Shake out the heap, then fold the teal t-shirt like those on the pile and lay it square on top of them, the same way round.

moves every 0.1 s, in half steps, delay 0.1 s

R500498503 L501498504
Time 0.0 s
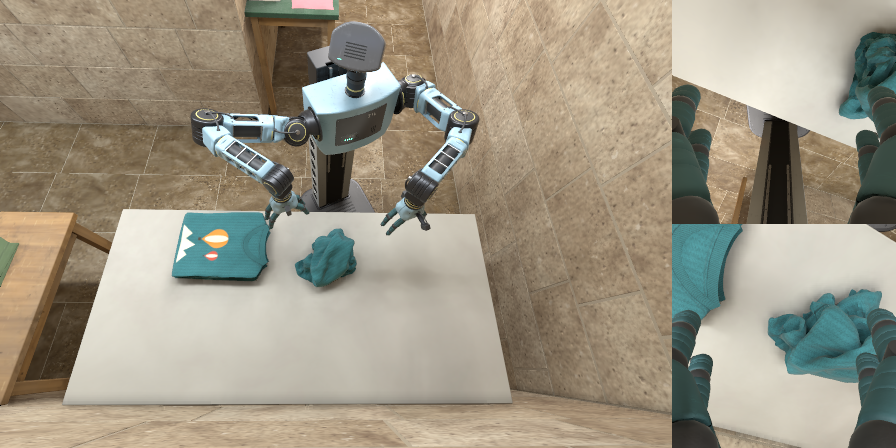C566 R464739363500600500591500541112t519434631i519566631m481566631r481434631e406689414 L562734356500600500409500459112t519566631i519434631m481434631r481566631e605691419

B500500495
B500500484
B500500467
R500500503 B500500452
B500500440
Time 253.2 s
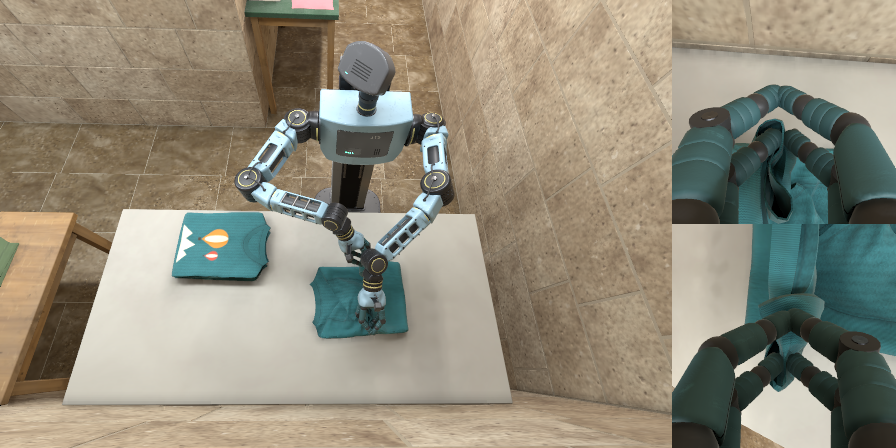C566 R529758330546582466412545486000t518500630i519508633m481508630r481494631e436722383 L532756273498560420400494498000t519501630i519493633m481492631r481507631e584706372

hold
hold
hold
hold
hold
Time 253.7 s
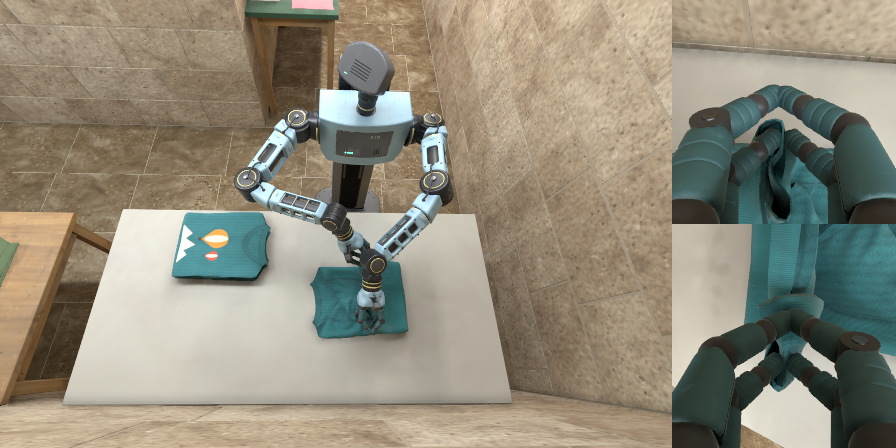C566 R529758330547582466412545486000t518500630i519508633m481508630r481494631e436722383 L532756273498560420400494498000t519501630i519493633m481492631r481507631e584706372

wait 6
R504498505 L502498506 B501499500
R505498506 L505498509 B502498500
R508500509 L508498509 B503498500
R506500510 L509500511 B504497500
R509500513 L510500512 B505496500
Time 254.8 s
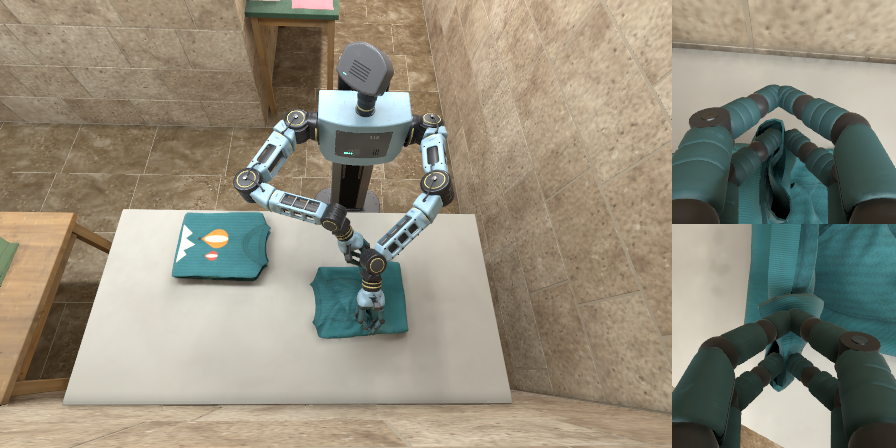C566 R529758330547582466412545486000t518500630i519508633m481508630r481494631e435722382 L532756273498560420400494498000t519501630i519493633m481492631r481507631e585705371

R512498516 L513498515 B505495500
R513498518 L513498518 B506495500
R516498518 L515498521 B507495500
R517498520 L518498521 B507494500
R520500520 L520500520 B508493500
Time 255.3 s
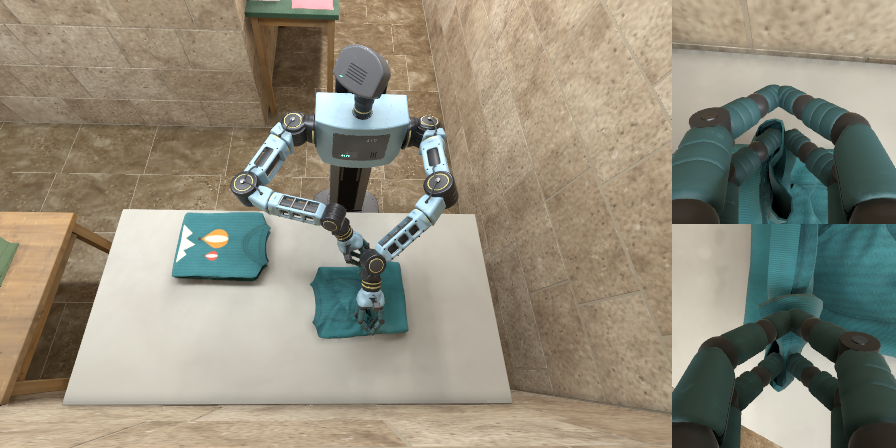C566 R529758329547582466412545486000t518500630i519508633m481508630r481494631e433722378 L532756272498560420400494498000t519501630i519493633m481492631r481507631e586703368

R519498526 L520498523 B509493500
R519498526 L519498526 B510492500
R522500526 L522498526 B510492500
R523500527 L523498530 B510491500
R525500529 L526500530 B511491500
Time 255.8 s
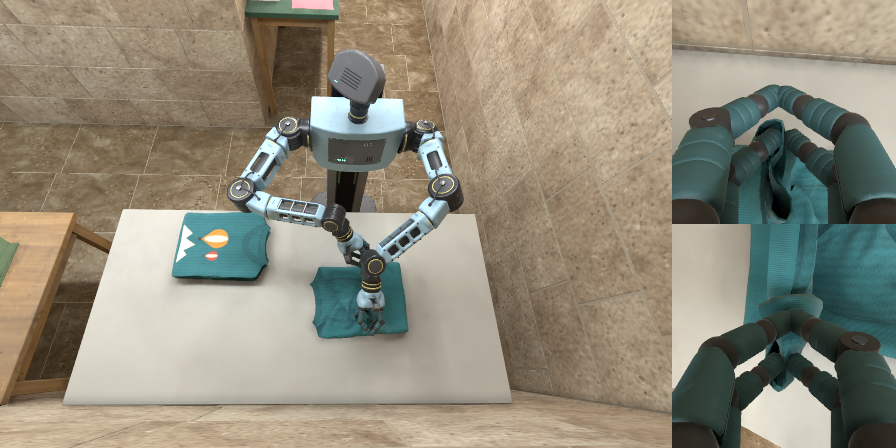C566 R529758329546582466412545486000t518500630i519508633m481508630r481494631e431722372 L532756272498560420400494498000t519501630i519493633m481492631r481507631e589700364

R526498530 L526498530 B511490500
R526498533 L526500530 B512490500
R526500533 L527500532 B512490500
R527500535 L527498535 B513490500
R529500533 L529498533 B513489500
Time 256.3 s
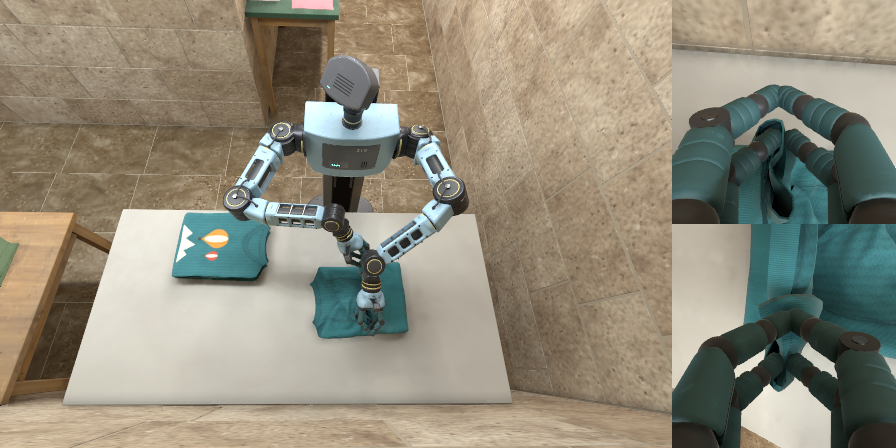C566 R529758329546582466412545486000t518500630i519508633m481508630r481494631e429722364 L532756272498560420400494498000t519501630i519493633m481492631r481507631e591698360

R530498535 L530498535 B513489500
R527498535 L528500536 B513489500
R528498536 L528498536 B514489500
R530498538 L528500536 B514488500
R530500535 L530500535e529488515 B513488500
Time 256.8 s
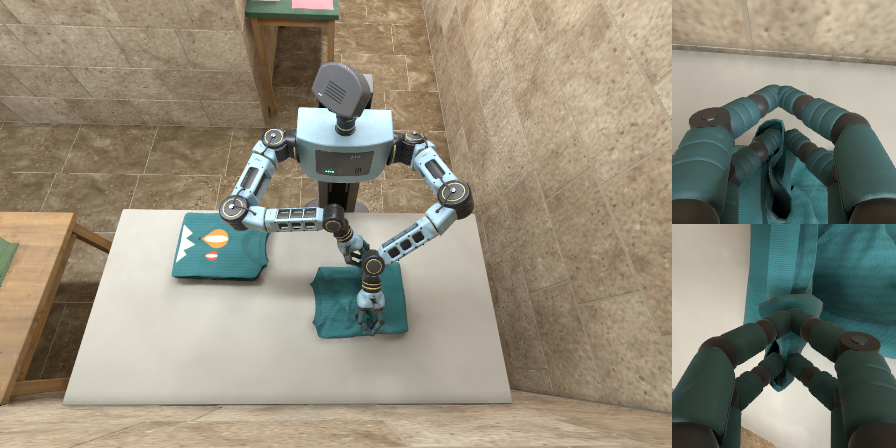C566 R529758329546582466412545486000t518500630i519508633m481508630r481494631e428722355 L532756272498560420400494498000t519501630i519493633m481492631r481507631e592696355

R528500536 L530498535 B513489500
R530498538 L530498538 B514489500
R530498538 L530498538 B514489500
R530498535 L529500533 B513489500
R527500535 L527500535 B513489500
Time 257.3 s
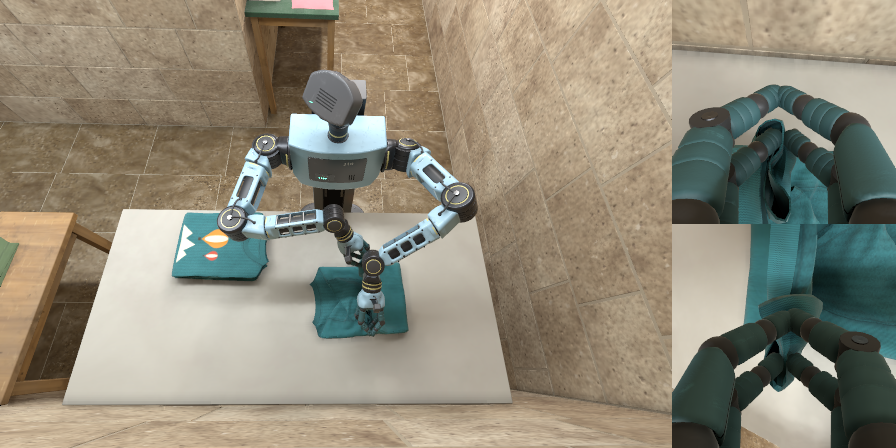C566 R529758329546582466412545486000t518500630i519508633m481508630r481494631e427721346 L532756271498560420400494498000t519501630i519493633m481492631r481507631e594694352

R527498535 L527498535 B513489500
R526498533 L526498533 B512490500
R526500533 L525500532 B512490500
R526500533 L525500532 B512490500
R523500530 L523498530 B511491500
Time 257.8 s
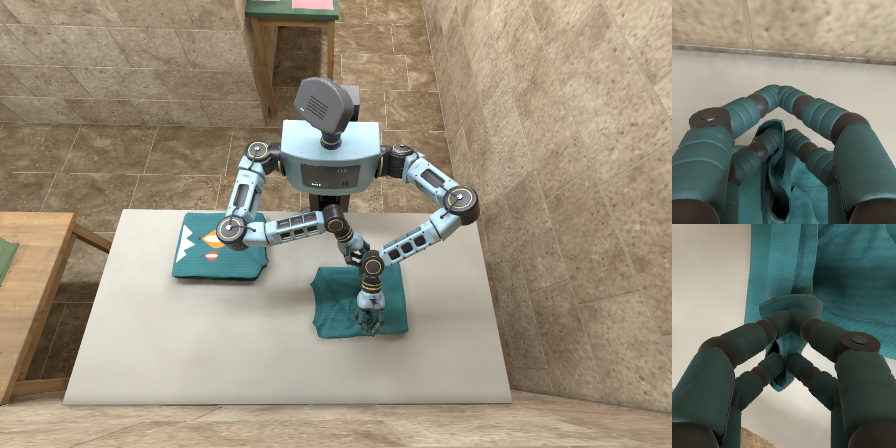C566 R529758329546582466411545486000t518500630i519508633m481508630r481494631e428721338 L532756272498560420400494498000t519501630i519493633m481492631r481507631e595693350

R522498529 L523498527 B510491500
R522498529 L522498529 B510491500
R521498527 L521498527 B510492500
R518500524 L518500524 B509493500
R518500521 L517500523e516496515 B508493500
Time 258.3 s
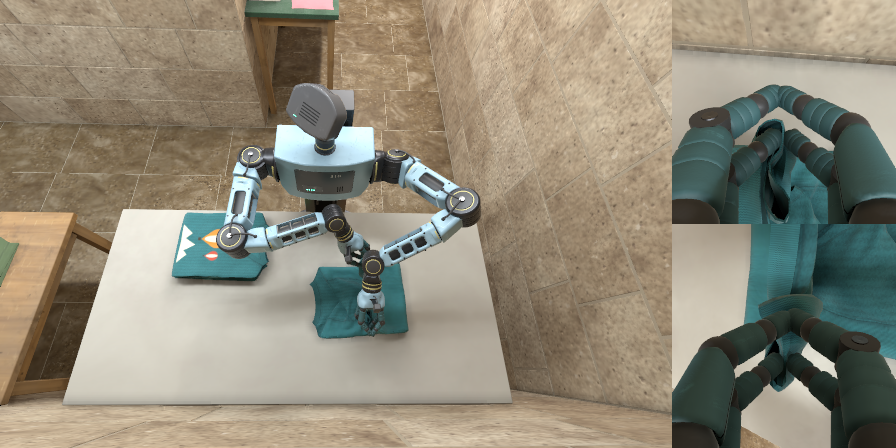C566 R529758329546582466412545486000t518500630i519508633m481508630r481494631e429721332 L532756271498560420400494498000t519501630i519493633m481492631r481507631e596694349

R517498523 L517498523 B507494500
R514498522 L514498522 B507494500
R511498519 L514498520 B507495500
R513500518 L512498516 B506495500
R510500515 L510498515 B505496500
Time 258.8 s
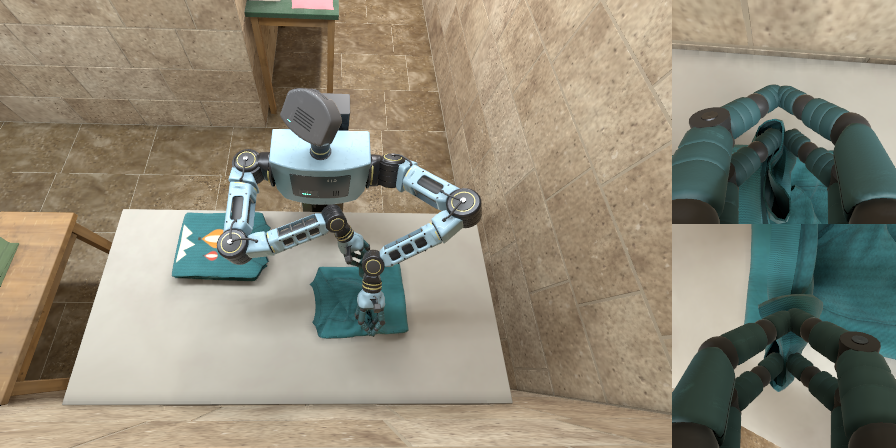C566 R529758328547582466412545486000t518500630i519508633m481508630r481494631e431720328 L532756271498560420400494498000t519501630i519493633m481492631r481507631e596693348

R509498516 L509498516 B504497500
R506498513 L506498513 B503498500
R505500509 L505500509 B502498500
R504500507 L504500507
hold
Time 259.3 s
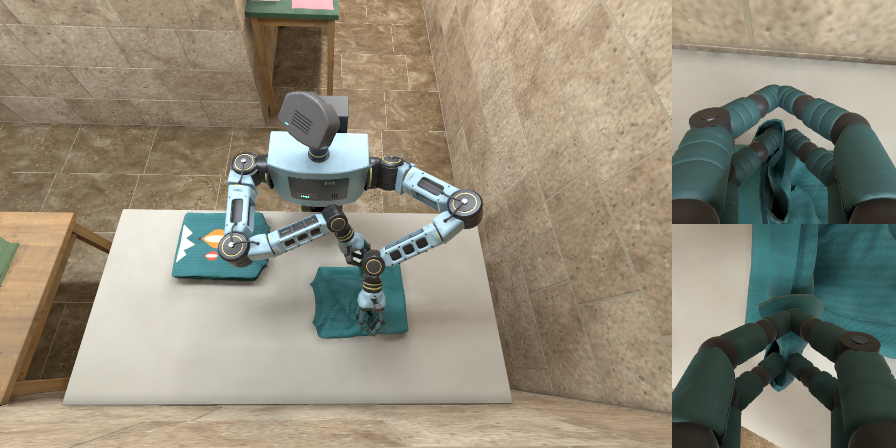C566 R529758329546582466412545486000t518500630i519508633m481508630r481494631e431720326 L533756272498560420400494498000t519501630i519493633m481492631r481507631e597694349

hold
hold
hold
hold
hold
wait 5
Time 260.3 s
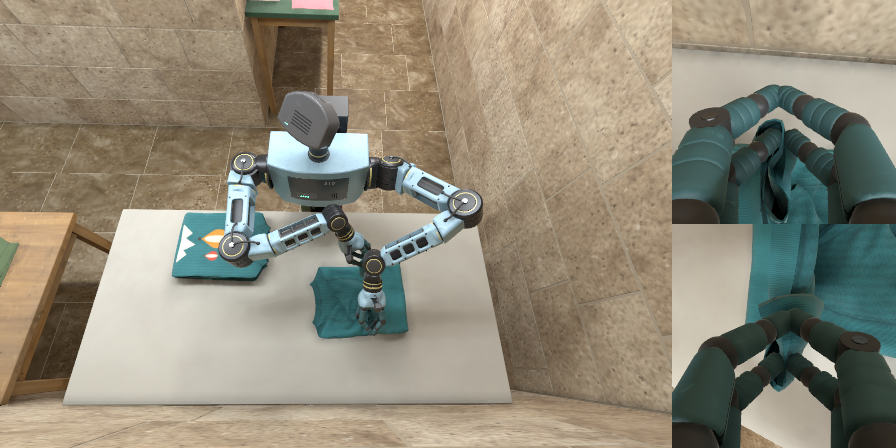C566 R530757329547582466412545486000t518500630i519508633m481508630r481494631e432720326 L533756272498560420400494498000t519501630i519493633m481492631r481507631e597694349

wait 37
R487512500503500497500 L486510502506498495500e482506479
R476522500507498496500 L474520501513496491500e465510462
R465532499509498495500 L463530500518494487500e450508451
R461534497512498495500 L459532498521494487500e440502449
R462536499512498495500 L459534498521494487500
R462536499512498495500 L459532498521494487500
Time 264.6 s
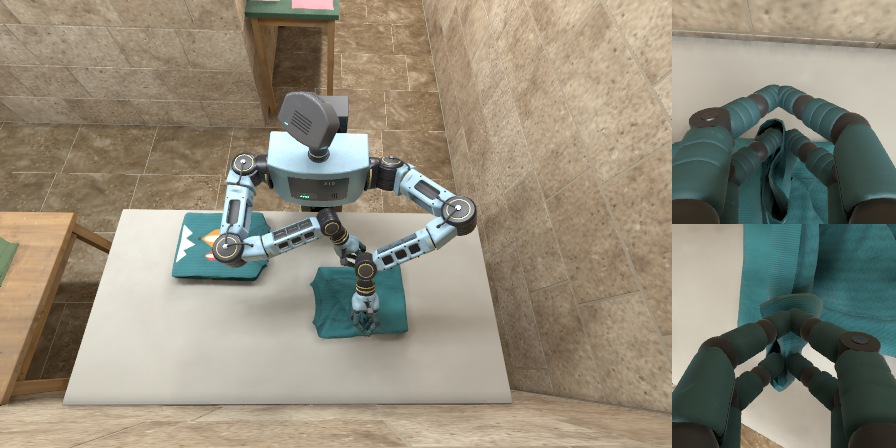C566 R524762329549582471413548488000t518500630i519508633m481508630r481494631e423725327 L527761272505568427400501494000t519501630i519493633m481491632r481507631e588694341

R465536499510498494500 L462534499521494485500
R463536497510496494500 L460532500521494485500
R463536497512496495500 L459532498521494485500
R462536499512498495500 L459534498521494487500
R463536500512498495500 L461534497521494487500
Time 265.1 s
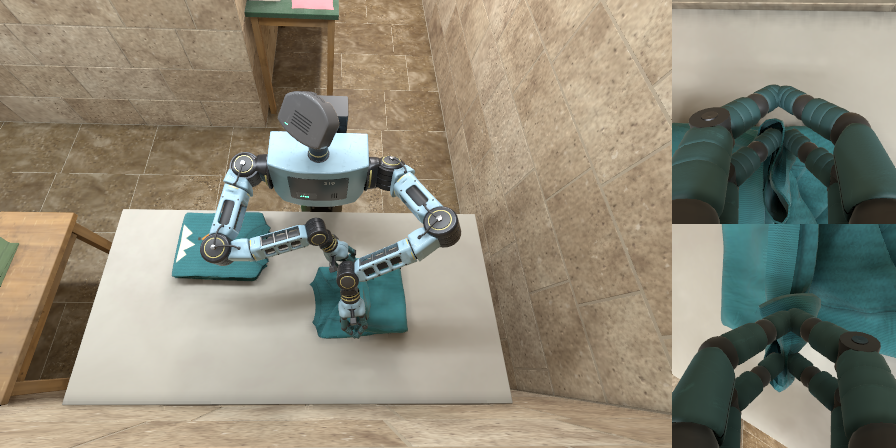C566 R517770328553582479415552490000t518500630i519508633m481508630r481494631e412730331 L520768271516577438401513491000t519501630i519493633m481491632r481507631e574695333

R465534499512498495500 L462534499521494487500
R467534499510498497500 L463534500521494487500
R469534498509498498500 L466534500520494486500
R472536501506498498500 L469534500520496486500
R472534501506496498500 L470534499520496486500
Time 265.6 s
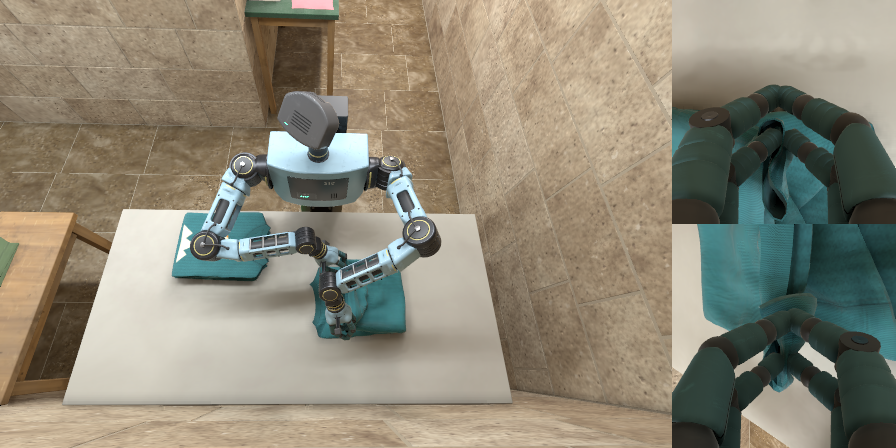C566 R510777327555582485417555493000t518500630i519508633m481508630r481494631e403734335 L512776270526583451404524489000t519501630i519493633m481491632r481506631e561700328

R472536501507498499500 L470534499518496487500
R473534499507498499500 L470536499518494487500
R473534499507498499500 L472536498518494487500
R473534499507498499500 L473536499520494486500
R473534499507498499500 L473534499520496486500
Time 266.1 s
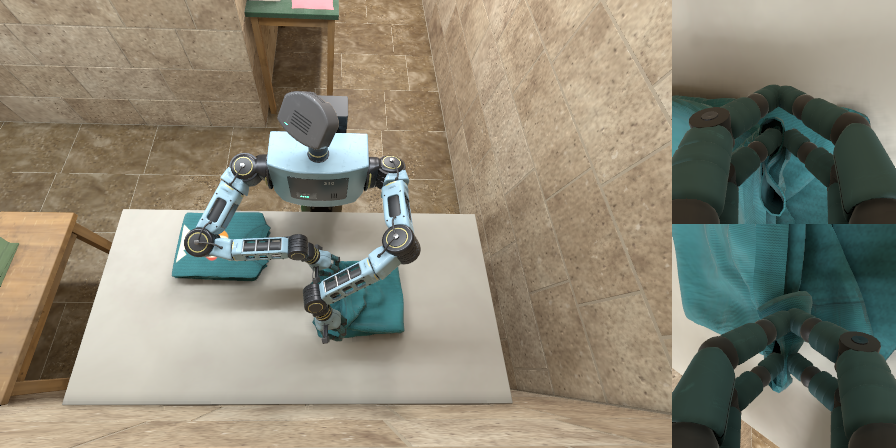C566 R505784327557582490418556494000t518500630i519508633m481508630r481494631e397737339 L507783270536586464407535489000t519501630i519493633m481491632r481506631e547707325

R473534499507498499500 L472534501518496487500
R476534500 L474534501512498492500
R480532501 L479532503
R483532502 L483530502
R486532502 L484530503500500500500
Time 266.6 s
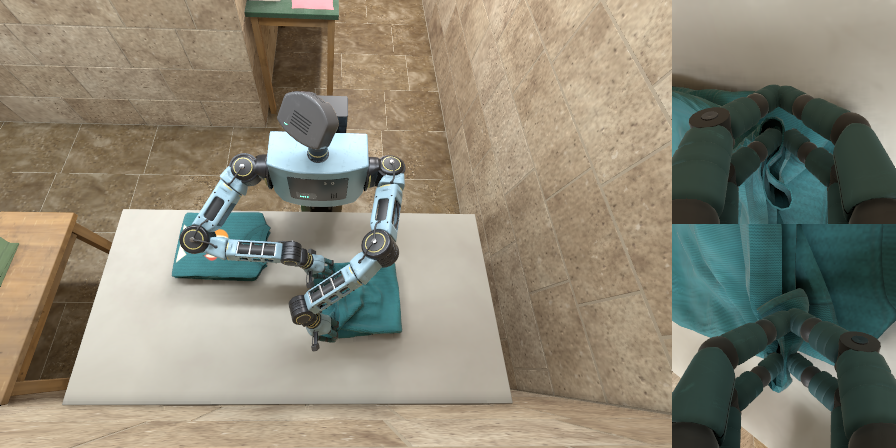C566 R499791326557582494418557496000t518500630i519508633m481508630r481494631e393739343 L501790270543587474410542491000t519501630i519493633m481491632r481506631e536715326

R484532500 L484530503
R484530500 L484530503
R490522501 L490520503
hold
R500504503
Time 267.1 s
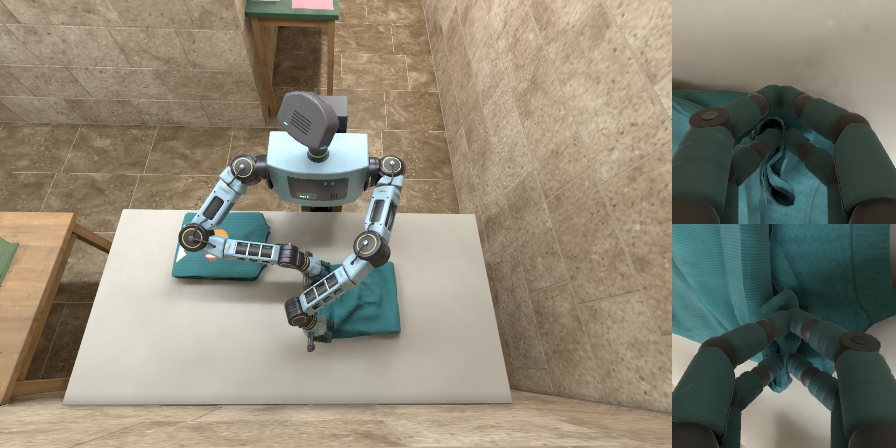C566 R497797326557582494418557496000t518500630i519508633m481508630r481494631e391741345 L498796270543587474410542491000t519501630i519493633m481491632r481506631e532720327

hold
hold
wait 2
L501502502
hold
hold
